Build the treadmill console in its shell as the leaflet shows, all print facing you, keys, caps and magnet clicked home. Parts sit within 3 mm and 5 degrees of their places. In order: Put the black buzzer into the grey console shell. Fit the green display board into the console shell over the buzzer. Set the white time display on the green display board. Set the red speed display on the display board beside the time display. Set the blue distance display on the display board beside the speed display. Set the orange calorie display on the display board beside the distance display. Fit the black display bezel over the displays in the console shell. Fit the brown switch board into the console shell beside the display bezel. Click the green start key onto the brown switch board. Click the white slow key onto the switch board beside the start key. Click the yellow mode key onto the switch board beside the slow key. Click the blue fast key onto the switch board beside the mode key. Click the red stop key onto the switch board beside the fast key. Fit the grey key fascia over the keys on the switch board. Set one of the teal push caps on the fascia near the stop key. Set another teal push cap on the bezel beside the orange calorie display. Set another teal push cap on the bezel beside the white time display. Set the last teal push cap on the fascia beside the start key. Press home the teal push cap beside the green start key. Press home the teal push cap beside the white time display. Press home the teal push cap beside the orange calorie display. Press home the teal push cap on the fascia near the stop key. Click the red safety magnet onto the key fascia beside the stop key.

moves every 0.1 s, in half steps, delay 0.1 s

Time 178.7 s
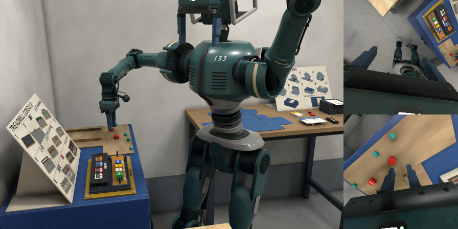C517 R431627612501600498486498401030e454561681 L519526493501600500429500570110e590494496

R476500606502452499500
R477502604502452499500
R481510592502458499500
R487522562501472502500e536506513
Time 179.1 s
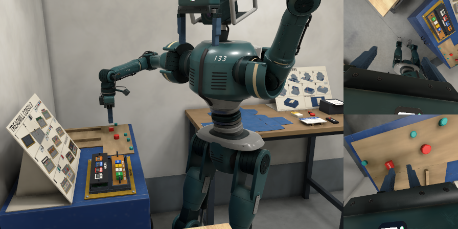C517 R426628635501600498521498402030e473565692 L519526493501600500429500570110e590494496

R492524533501484502500e518506506
R496514512e507502503
hold
R500500500
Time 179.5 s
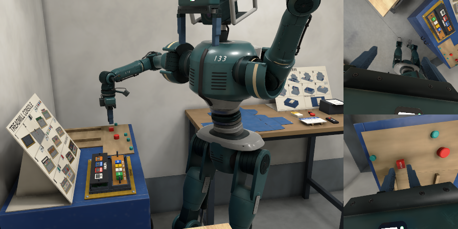C517 R424632642500600498531498405030e478566694 L519526493501600500429500570110e590494496

hold
R500510500
R499528498
R499540498
R500540500
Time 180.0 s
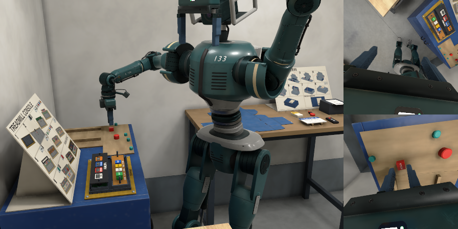C517 R424635642500600499531499405030e477566694 L519526493501600500429500570110e590494496

R500528500e493502497
R500512500e499506498
hold
hold
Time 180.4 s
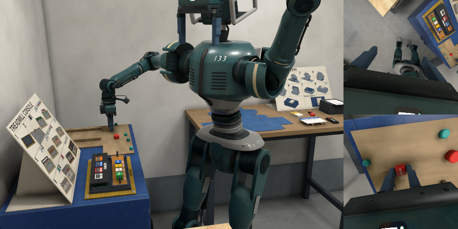C517 R424641641500600499531499405030e476566693 L519526493501600500429500570110e590494496

hold
R500500500500500500471
hold
hold
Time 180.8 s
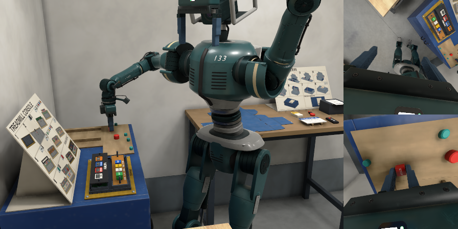C517 R424641642500600499531499405022e476566693 L519526493501600500429500570110e590494496

hold
R500486500
R500462500
R502444487500506500500e507504503
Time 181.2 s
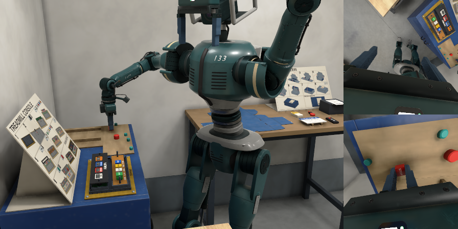C517 R424638642500600499531499405022e476566693 L519526493501600500429500570110e590494496

R506436468500514500500
R512448443500526500500
R518476416500540500500
R522494399500548500500
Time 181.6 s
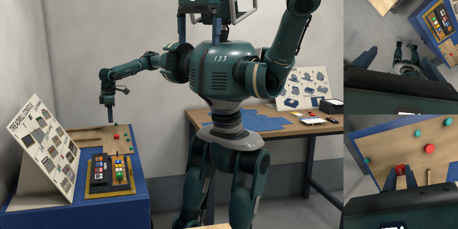C517 R426627632500600499516499401022e474566693 L519526493501600500429500570110e590494496

R523500396499550498500
R523502396497550499500
R524502394498552501500
R525502395500552500500
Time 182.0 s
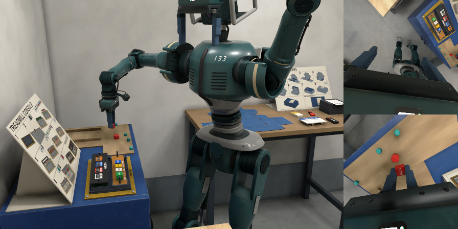C517 R431626609500600499478499402022e456561683 L519526493501600500429500570110e590494496

R525500395499552498500
R523500396497550499500e429470405
R521500397498550501500e436468396
R523500396498552501500e445472388
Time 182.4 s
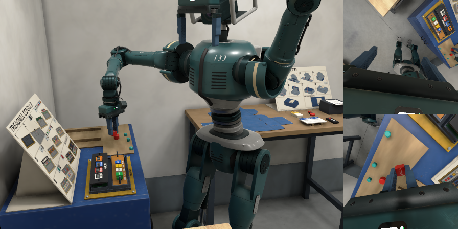C517 R437626586500600500443500418022e438555663 L519526493501600500429500570110e590494496

R523500396498552501500e457480388
R523498396499550498500e467484386
R525500395499550498500
R525500395498552501500
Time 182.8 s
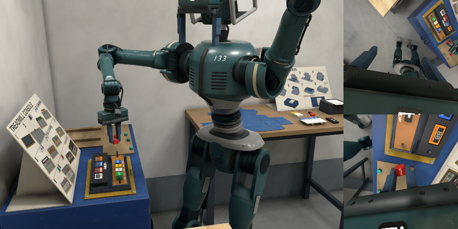C517 R442626564501600500416501446022e428550637 L519526493501600500429500570110e590494496

R524500398498552501500
R521510412500542500500
R514526442500528500500
R507526470498516501500
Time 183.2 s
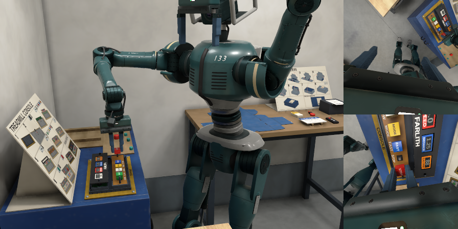C517 R448628543500600501403500477022e427550614 L519526493501600500429500570110e590494496

R502514492
R500504500
hold
hold
R498508501
